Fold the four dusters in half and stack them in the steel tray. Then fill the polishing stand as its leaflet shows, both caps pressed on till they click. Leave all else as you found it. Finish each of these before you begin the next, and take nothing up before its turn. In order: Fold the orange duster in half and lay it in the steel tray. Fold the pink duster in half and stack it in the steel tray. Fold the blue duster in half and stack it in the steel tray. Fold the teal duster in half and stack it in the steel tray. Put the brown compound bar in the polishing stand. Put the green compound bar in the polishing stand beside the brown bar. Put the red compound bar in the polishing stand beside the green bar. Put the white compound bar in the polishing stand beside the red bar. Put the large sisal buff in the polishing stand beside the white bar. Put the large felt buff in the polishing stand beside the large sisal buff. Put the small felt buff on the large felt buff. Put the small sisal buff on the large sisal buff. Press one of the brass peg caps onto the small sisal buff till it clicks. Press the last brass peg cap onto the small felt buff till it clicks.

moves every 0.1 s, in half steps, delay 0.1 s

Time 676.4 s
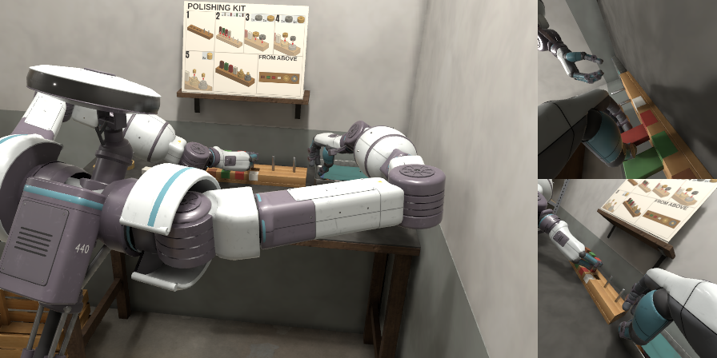C525 R547668638482593533456462581025t521535653i530580655m505581654e583617489 L482674664511525596401500511025t522465653i529420654m506420655e346608615

L500500500
hold
hold
hold
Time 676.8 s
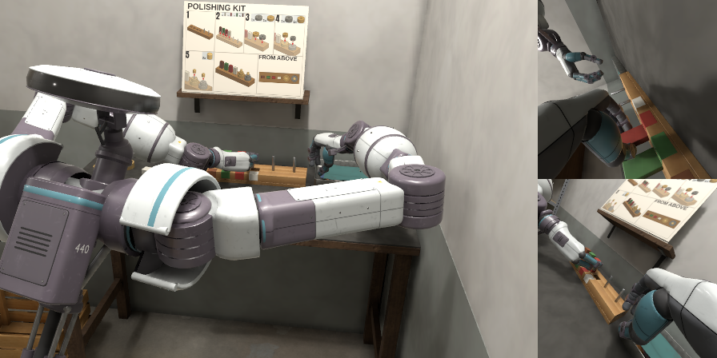C525 R547668638482593533456462581025t521535653i530580655m505581654e583617489 L482674664511525596401500511025t521465653i529420654m506420655e346608615

hold
hold
hold
Lt501491498i500506499m500503499
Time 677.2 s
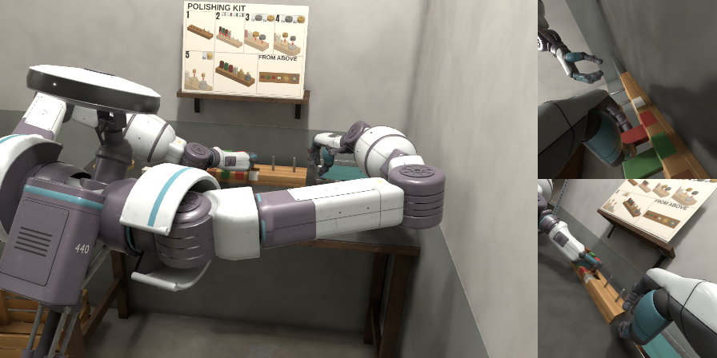C525 R547668638482593533456462581025t521535653i530580655m505581654e583617489 L482674664511525596401500511025t521465653i529420654m506420655e346608615

Lt501500500i500501500m500501500
L502500501t500501500i500499500m500499500
hold
L500500500t500501500i500499500m500499500
